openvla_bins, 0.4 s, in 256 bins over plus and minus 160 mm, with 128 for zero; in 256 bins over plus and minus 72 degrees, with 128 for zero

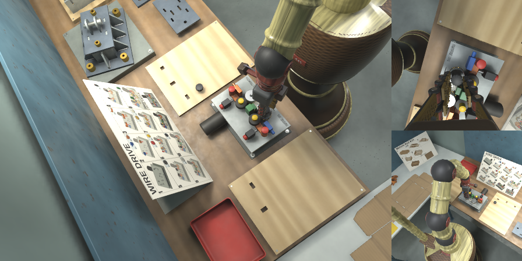R 215 -72 947, 15 31 94, -56 81 -17, 27. Camera 1007, -15 -31 -94

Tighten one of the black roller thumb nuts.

128 128 128 128 128 128 33
